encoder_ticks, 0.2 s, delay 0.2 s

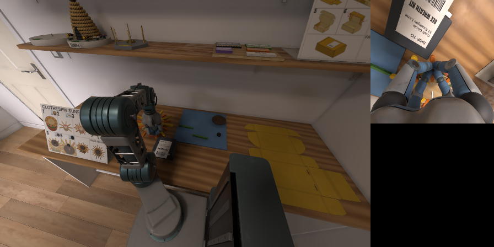R joints 42 36 -8 126 -1 61 -64, 244 -379 111, 2 -2 -100, 98 -22 2, 6, tips 0 -10 158, 12 0 158, 0 14 159, -12 0 159. Torso joints 498. Base. Head -78 44. Camera -43 82 674, 15 -70 -69, -98 -21 0
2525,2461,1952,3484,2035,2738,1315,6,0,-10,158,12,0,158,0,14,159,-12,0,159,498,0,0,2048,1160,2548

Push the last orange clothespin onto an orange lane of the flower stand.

2526,2449,1984,3452,2034,2736,1326,0,0,-4,155,4,0,154,0,5,154,-2,0,153,498,0,0,2048,1161,2548
